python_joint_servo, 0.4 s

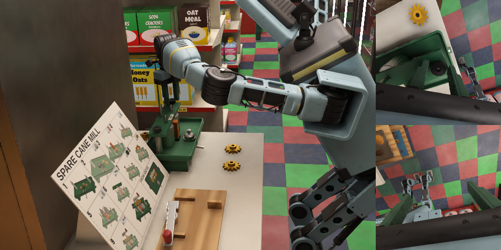R joints 42 130 26 120 -35 97 -140, 293 -318 299, 0 0 -100, 0 -100 0, 110. L joints 133 12 -84 63 -82 103 -162, 599 72 157, -1 0 -100, -57 -82 1, 38. Torso joints 366. Base. Camera 247 1469 741, 19 -88 -44, -98 -18 -7
right.servo_j([0.740, 2.276, 0.456, 2.103, -0.616, 1.698, -2.450])
right.gripper.move(0.110)
left.servo_j([2.314, 0.207, -1.472, 1.094, -1.433, 1.797, -2.835])
left.gripper.move(0.038)
torso.move(0.366)
base.move(0.000, 0.000, 0.000)

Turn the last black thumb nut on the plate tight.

left.servo_j([2.316, 0.216, -1.481, 1.104, -1.420, 1.779, -2.755])
left.gripper.move(0.044)
